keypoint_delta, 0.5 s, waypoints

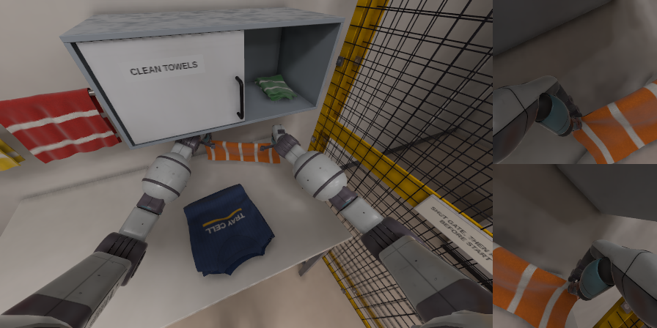R 156 607 757, 2 88 47, 5 -47 88, 0, tips 22 44 154, 30 64 155, 6 63 155. L -212 604 778, 2 88 47, -4 47 -88, 0, tips 22 -44 154, 31 -63 155, 5 -62 154. Base. Head 0 46. Camera 764, 0 72 69, 100 0 0

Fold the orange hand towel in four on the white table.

R511482495501483534500477530t504535485i498475489m501489494 L508482495502483533502477530t503464485i497524489m502510494 B500500500
